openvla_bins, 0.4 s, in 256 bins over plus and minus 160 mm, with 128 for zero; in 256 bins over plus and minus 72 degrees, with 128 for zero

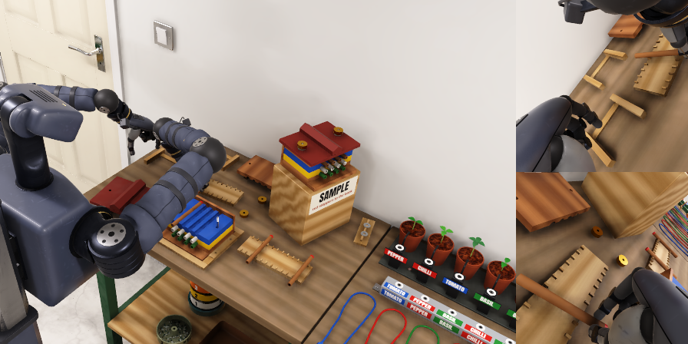R -188 48 1751, -7 79 61, 93 28 -25, 0, tips 15 35 124, 16 56 126, 7 44 70, -10 40 62, -21 40 56. L -369 -77 1807, -6 79 61, -86 26 -44, 48, tips 15 -4 124, 15 -89 125, 7 -44 74, -10 -40 66, -21 -39 60. Base. Camera 1153, 7 -79 -61

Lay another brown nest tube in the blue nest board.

134 109 89 132 85 95 0 128 128 128 128 128 128 128 128 125 128 129 126 127 128 126 128 128 128 128 128 128 126 128 128 128 128 128 128 128 128 128 128 128 128 128 128 128 128 128 128
